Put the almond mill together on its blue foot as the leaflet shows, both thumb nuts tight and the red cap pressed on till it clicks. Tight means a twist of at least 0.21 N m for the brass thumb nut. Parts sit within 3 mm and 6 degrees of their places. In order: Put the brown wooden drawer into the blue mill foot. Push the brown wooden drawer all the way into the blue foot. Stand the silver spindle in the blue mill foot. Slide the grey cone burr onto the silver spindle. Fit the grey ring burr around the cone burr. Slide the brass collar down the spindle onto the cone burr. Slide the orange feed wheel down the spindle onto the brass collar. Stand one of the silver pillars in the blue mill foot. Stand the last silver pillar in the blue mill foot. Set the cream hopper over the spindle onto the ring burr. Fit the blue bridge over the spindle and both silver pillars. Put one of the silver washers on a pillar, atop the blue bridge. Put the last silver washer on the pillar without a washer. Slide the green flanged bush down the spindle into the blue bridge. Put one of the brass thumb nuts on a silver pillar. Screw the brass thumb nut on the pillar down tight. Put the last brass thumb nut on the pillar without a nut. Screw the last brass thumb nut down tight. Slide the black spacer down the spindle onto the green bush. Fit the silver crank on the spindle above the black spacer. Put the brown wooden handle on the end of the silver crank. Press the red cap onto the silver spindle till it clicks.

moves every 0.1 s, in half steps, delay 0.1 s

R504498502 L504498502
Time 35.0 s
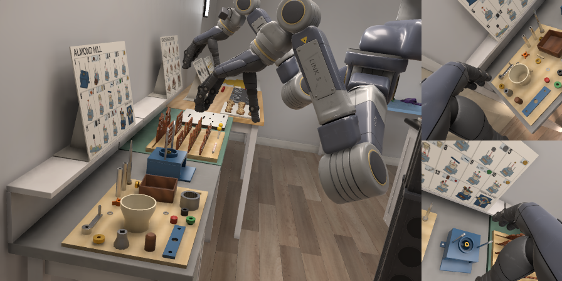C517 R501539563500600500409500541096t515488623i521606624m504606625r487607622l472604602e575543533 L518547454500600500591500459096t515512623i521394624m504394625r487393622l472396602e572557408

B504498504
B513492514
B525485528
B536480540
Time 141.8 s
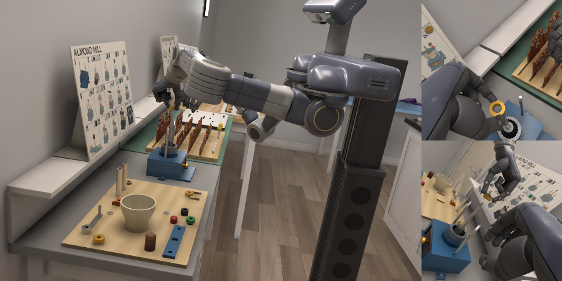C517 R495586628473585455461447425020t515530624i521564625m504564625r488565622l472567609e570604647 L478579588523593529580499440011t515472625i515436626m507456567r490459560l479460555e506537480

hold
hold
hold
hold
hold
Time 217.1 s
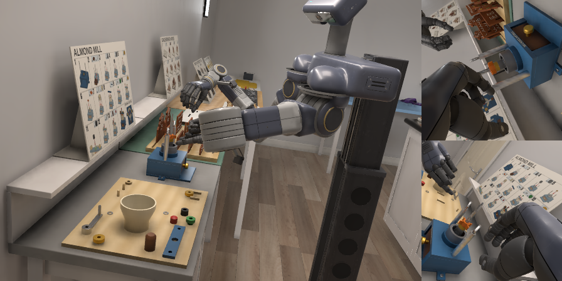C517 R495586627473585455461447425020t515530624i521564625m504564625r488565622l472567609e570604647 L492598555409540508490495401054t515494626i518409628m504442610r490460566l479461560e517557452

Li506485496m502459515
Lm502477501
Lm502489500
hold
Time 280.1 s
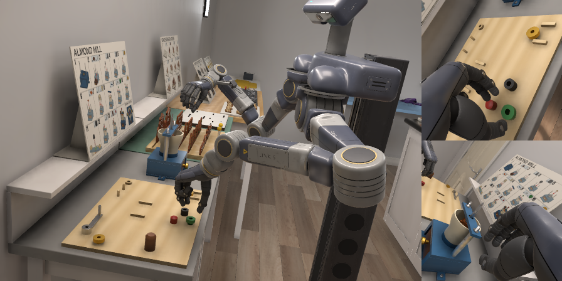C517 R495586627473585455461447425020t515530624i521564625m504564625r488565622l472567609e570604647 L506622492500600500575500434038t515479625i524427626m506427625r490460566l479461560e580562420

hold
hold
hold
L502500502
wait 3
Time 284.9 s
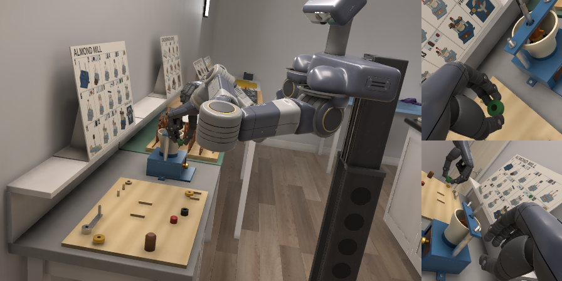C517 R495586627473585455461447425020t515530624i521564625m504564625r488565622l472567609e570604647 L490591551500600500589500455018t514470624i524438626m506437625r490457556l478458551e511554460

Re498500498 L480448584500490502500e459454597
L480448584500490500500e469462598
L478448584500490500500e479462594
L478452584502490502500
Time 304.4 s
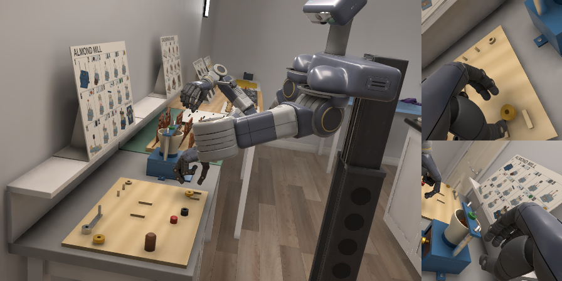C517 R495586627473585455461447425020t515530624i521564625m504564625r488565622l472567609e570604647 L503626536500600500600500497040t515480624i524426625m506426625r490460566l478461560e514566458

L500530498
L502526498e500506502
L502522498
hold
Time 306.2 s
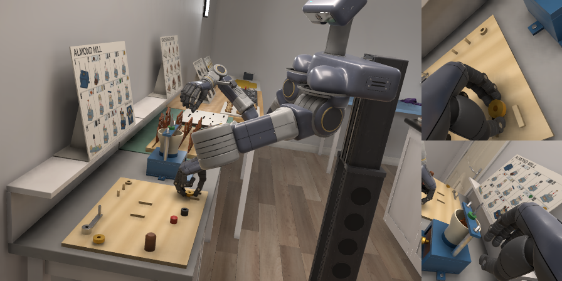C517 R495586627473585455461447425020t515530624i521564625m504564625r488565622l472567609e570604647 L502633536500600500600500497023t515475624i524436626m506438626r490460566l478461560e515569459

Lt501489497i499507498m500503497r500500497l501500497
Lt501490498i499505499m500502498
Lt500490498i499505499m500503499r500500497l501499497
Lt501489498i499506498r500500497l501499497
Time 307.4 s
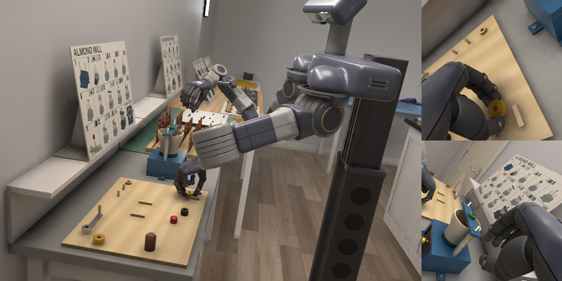C517 R495586627473585455461447425020t515530624i521564625m504564625r488565622l472567609e570604647 L503633536500600500600500497021t515473624i524437626m506438625r490459557l478459552e515569459

Lt502486497m500506498
Lr499499499
hold
L500486500t502485496m500506497
L500462500i498508497r500499499
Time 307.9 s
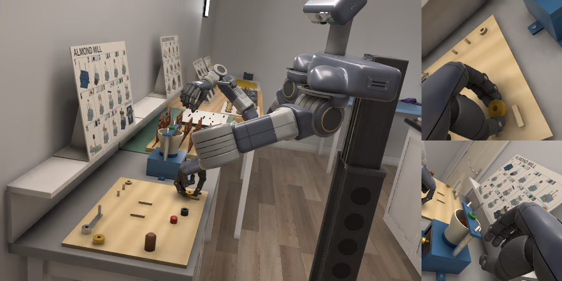C517 R495586627473585455461447425020t515530624i521564625m504564625r488565622l472567609e570604647 L503633536500600500600500497020t515473624i524437626m506439625r490458556l478458551e514569459

L501442514i498509497e487476511
L499434538e473474540
L498434560500498500500e465478567
L501434574e464480583
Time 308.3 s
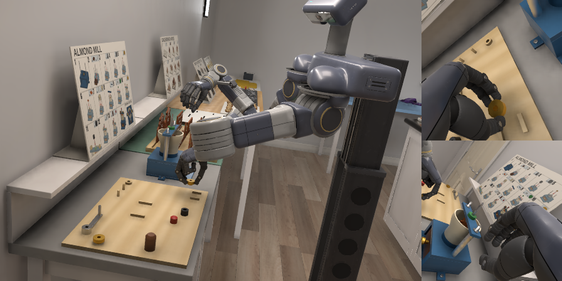C517 R495586627473585455461447425020t515530624i521564625m504564625r488565622l472567609e570604647 L502621542500600500600500497020t515473624i524437625m506439625r490457556l478458551e510564467

L504434582e469480595
L506436584500498500500e475478598
L506436584e481464594
L506436582e489432593
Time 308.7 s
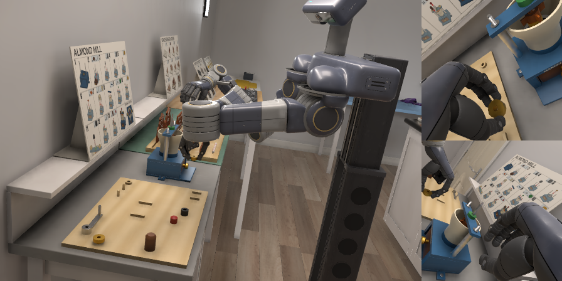C517 R495586628473585455461447425020t515530624i521564625m504564625r488565622l472567609e570604647 L503607560500600499600500499020t515473624i524437625m506439625r490457556l478458551e504557489

L506436582e498412588
L506434582502498502500e506430582
L498436582e512458577
L486442583500498500500e518468577
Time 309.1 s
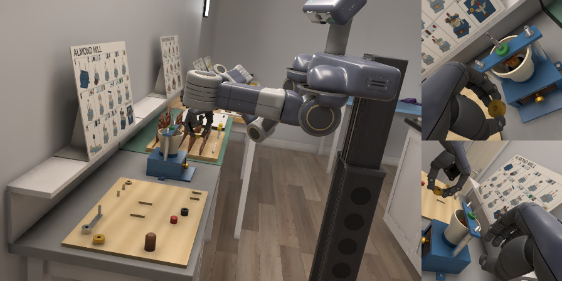C517 R495586628473585455461447425020t515530624i521564625m504564625r488565622l472567609e570604647 L504593579500600500600500500020t515473624i524438625m506439625r490457556l478458551e505543507

L465456577
L441474568t500485495m500505498
L424490554502498502500
L417502540e510504531
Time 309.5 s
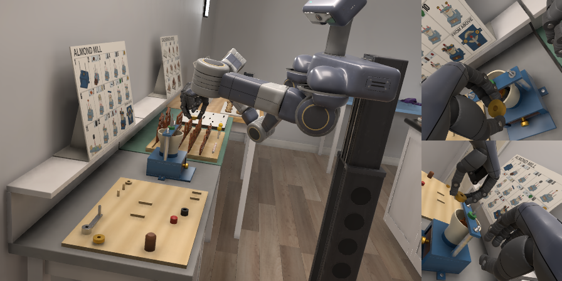C517 R495586628473585455461447425020t515530624i521564625m504564625r488565622l472567609e570604647 L494584596500600499600500501020t515473624i524438625m506439625r490457556l478458551e509540520

L430514527e508506524
L455522513
L480522503
L494512498
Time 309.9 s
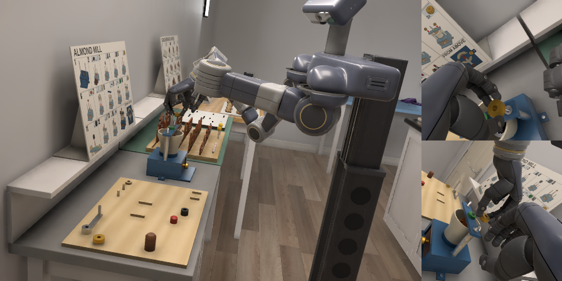C517 R495586628473585455461447425020t515530624i521564625m504564625r488565622l472567609e570604647 L482587602500600499600500502020t514473624i524438625m506438625r490457556l478458551e510541524

L500502496
hold
hold
L502498498500498500500
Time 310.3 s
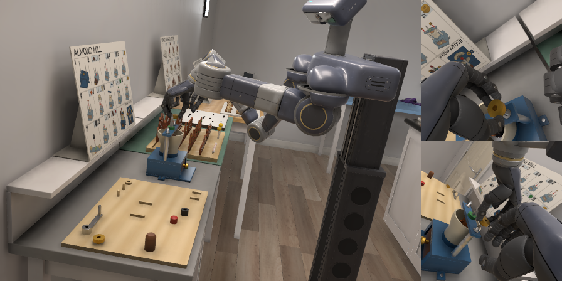C517 R495586628473585455461447425020t515530624i521564625m504564625r488565622l472567609e570604647 L481589602499600500600501502020t514473624i524438625m506438625r490457556l478458551e510542523

hold
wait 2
L502498496
Lt502485496m500506498
L504500496502500506500
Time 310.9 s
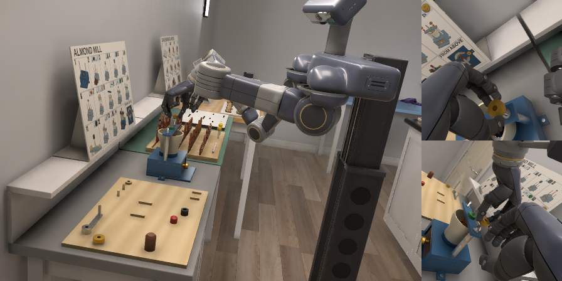C517 R495586628473585455461447425020t515530624i521564625m504564625r488565622l472567609e570604647 L481589602499600499600501502020t514473624i524438625m506438625r490457556l478458551e510542524

L506502494507500510500
L504504494
L504504496
L502506498
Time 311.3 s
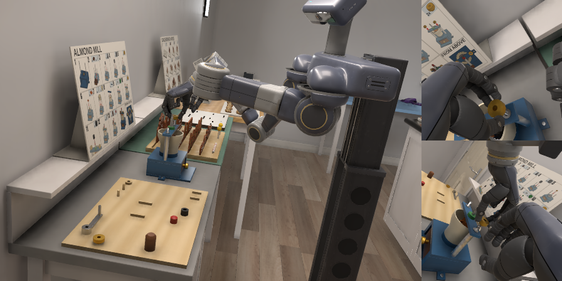C517 R495586628473585455461447425020t515530624i521564625m504564625r488565622l472567609e570604647 L481590602495600502600505503020t514473624i524438625m506438625r490457556l478458551e509543522

L502506498
L502504498
L504506498
hold
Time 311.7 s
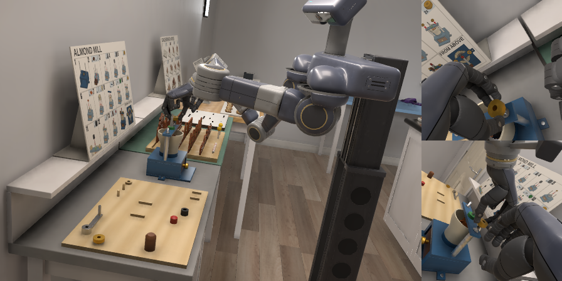C517 R495586628473585455461447425020t515530624i521564625m504564625r488565622l472567609e570604647 L481591602495600502600504502020t515473624i524438625m506438625r490457556l478458551e509544522

L502500496
hold
hold
hold
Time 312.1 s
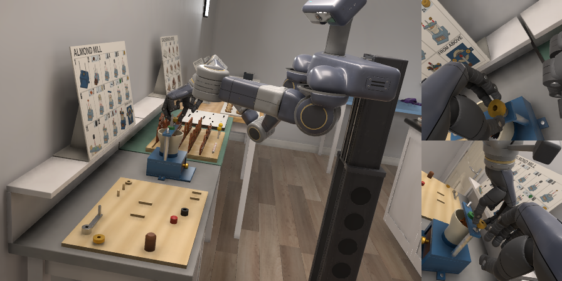C517 R495586628473585455461447425020t515530624i521564625m504564625r488565622l472567609e570604647 L481591602495600502600505502020t515473624i524438625m506438625r490457556l478458551e509544522

hold
hold
L502496494
hold
hold
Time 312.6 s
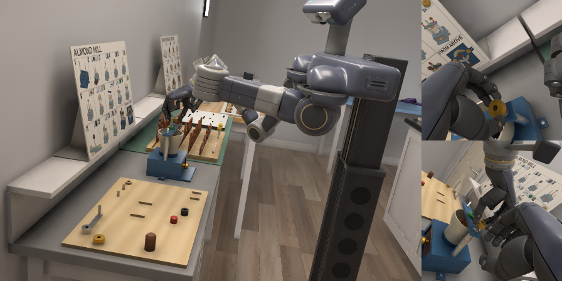C517 R495586628473585455461447425020t515530624i521564625m504564625r488565622l472567609e570604647 L481591601495600502600504502020t515473624i524437625m506439625r490457556l478458551e509544521

L502502496
L502506496
L502508496
L502508496500504500500
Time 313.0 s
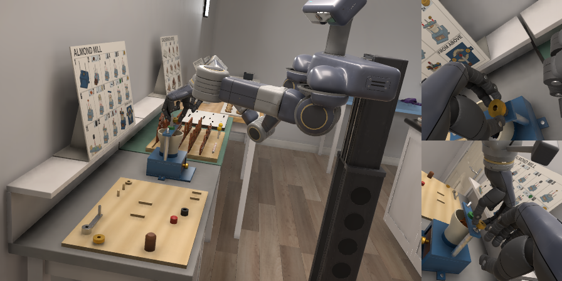C517 R495586628473585455461447425020t515530624i521564625m504564625r488565622l472567609e570604647 L481592601495600502600505502020t515473624i524437625m506439625r490457556l478458551e509544521

L502506496500524500500
L502502496500544500500e485502453
L502498496500554500500
L502498496500556500500
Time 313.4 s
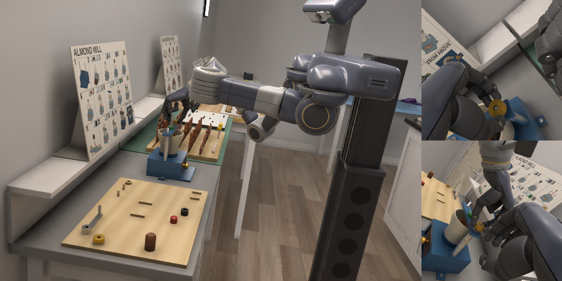C517 R495586628473585455461447425020t515530624i521564625m504564625r488565622l472567609e570603646 L481593602496600503597504475020t517473624i524437626m506439625r490457556l478458551e506545514

L502498496500556500500e490506449
Re496502504 L502498496500552500500t499486497i498511497
L502498496502532500500
L502498496502512500500
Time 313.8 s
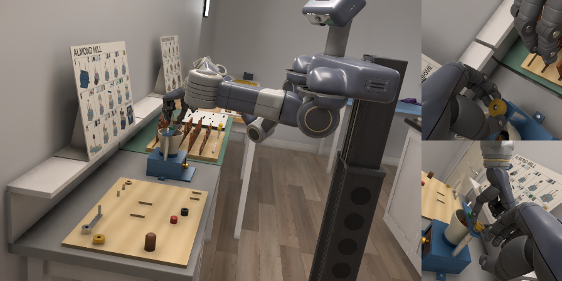C517 R495586628473585455461447425020t515530624i521564625m504564625r488565622l472567609e570604647 L481593602498600504583504444020t517472624i524437626m506439625r490457556l478458551e504546505

hold
Lt498486496
Lt498490497i498509497m500504498
Lt499496499i499503499m500502499
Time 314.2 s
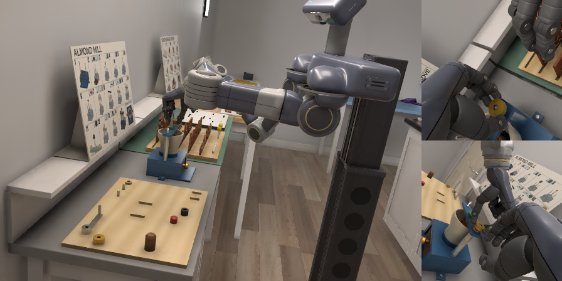C517 R495586628473585455461447425020t515530624i521564625m504564625r488565622l472567609e570604647 L481593602498600505582504443020t516472624i524437626m506438625r490457556l478458551e504546504

Lt500501500i500499500m500499500
Lt500502500i500498500m500498500
Lt500503500i500497500m500497500
Lt500504500i500496500m500496500
Lt499511500i500487499m500487500r500502504l500502504
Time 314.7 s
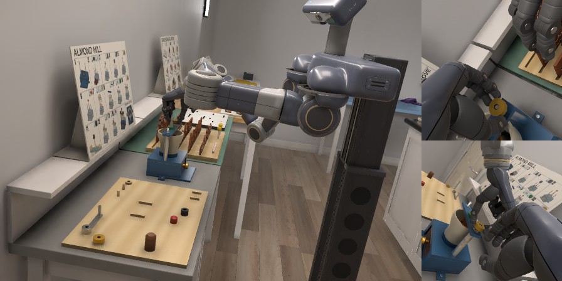C517 R495586628473585455461447425020t515530624i521564625m504564625r488565622l472567609e570604647 L481593601498600505582504443026t516475624i525433626m506435625r490457556l478458551e504546504

Lt499518500i499481499m500480500r500501504l500501503
Lt499518500i499481499m500480500r500502507l501502506
Lt499511500i499489500m500487500r500500504
Li500496500r500500503l500500503
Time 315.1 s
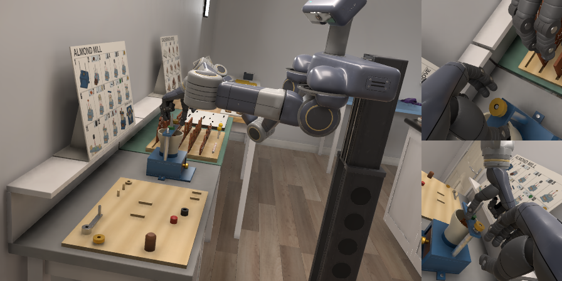C517 R495586628473585455461447425020t515530624i521564625m504564625r488565622l472567609e570604647 L481593601498600505582504443066t515494624i524413625m506414625r490459562l479461556e504546504

Lt500501500r500500502l500500502
L500500498r500500502
L496504502491498491500
L490508507485496481500r500501501l501500501
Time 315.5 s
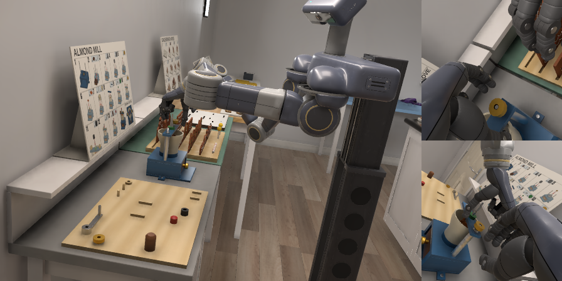C517 R495586628473585455461447425020t515530624i521564625m504564625r488565622l472567609e570604647 L480594601499600504582503443070t515496624i524411625m506411625r490459565l478461559e504546506

L485510509480496473500r500501501
L483512509478496470500
L486510507482496473500
L492508505486496479500
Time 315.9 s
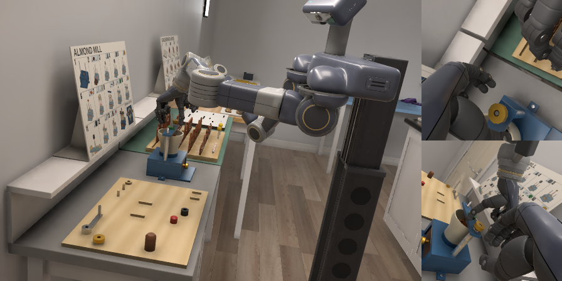C517 R495586628473585455461447425020t515530624i521564625m504564625r488565622l472567609e570604647 L478596603517598490582480447070t515496624i524411625m506411625r490460566l479461559e507547516

hold
L502498498498500498500
hold
hold
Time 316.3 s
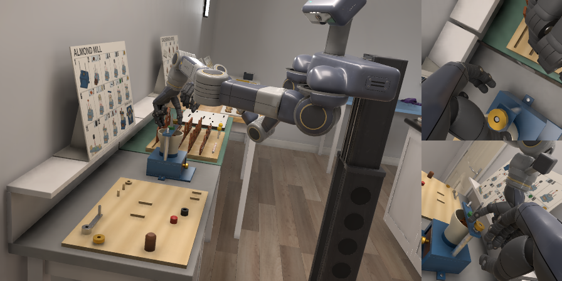C517 R495586628473585455461447425020t515530624i521564625m504564625r488565622l472567609e570604647 L477597604527595484581469450070t515496624i524411625m506411625r490460566l479461559e509547524

L482500497
L466500498500498502500
L466500500
L470498506
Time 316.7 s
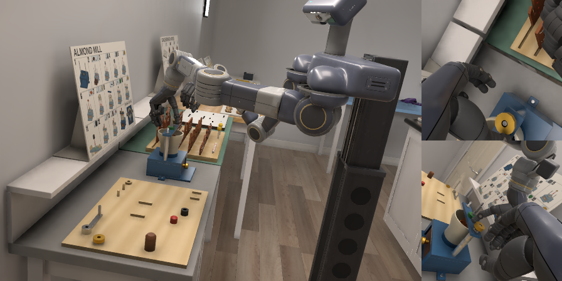C517 R495586627473585455461447425020t515530624i521564625m504564625r488565622l472567609e570604647 L472597604526595483581469450076t514501624i524411625m506411625r490460566l479461559e511547527

L479498518t502493501
L488498527t503492501
L504498530t504494501
L518498529t505496500
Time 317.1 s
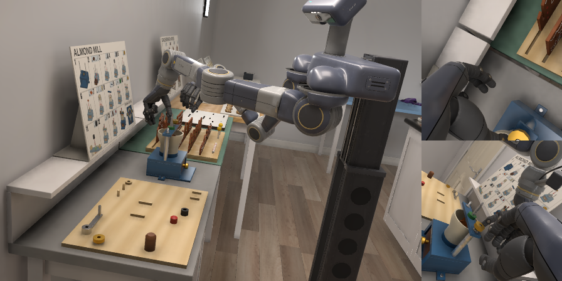C517 R495586628473585455461447425020t515530624i521564625m504564625r488565622l472567609e570604647 L467597608526595483581469450070t511495624i524411625m506411625r490460566l479461559e516546536

L532498522t508498500
L539500511t509502500
L533500490t505505500
L528500474t503508500
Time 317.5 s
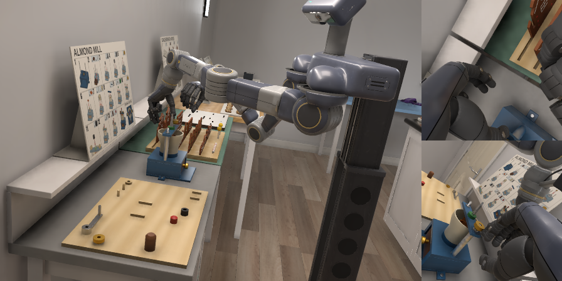C517 R495586628473585455461447425020t515530624i521564625m504564625r488565622l472567609e570604647 L473597612526595484581469450064t518490624i524411625m506411625r490460566l479461559e515547534

L513498463t498505500e475498456
L499500464t495505500
L484498471t492503500
L474498478t490500500
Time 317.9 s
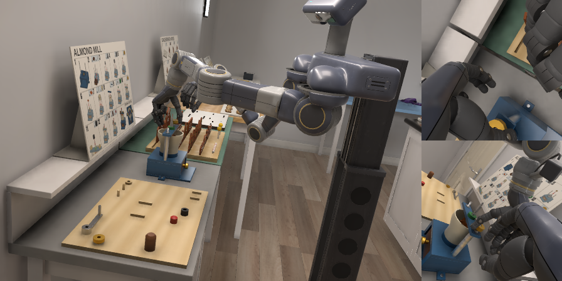C517 R495586628473585455461447425020t515530624i521564625m504564625r488565622l472567609e570604647 L475597606526595484581470450074t522499624i524411625m506411625r490460566l479461559e511547526

L469498488t490495500
L468500500t492491500
L477500516t497490501
L490498525
